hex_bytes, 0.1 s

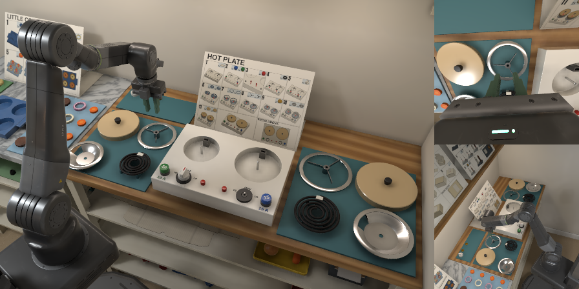R -245 875 1063, 0 100 0, 95 0 -31, 27. Base. Camera 1019, -1 71 71, 100 1 0

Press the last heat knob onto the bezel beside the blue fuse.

8DB73382F7F78037F2C13800800800
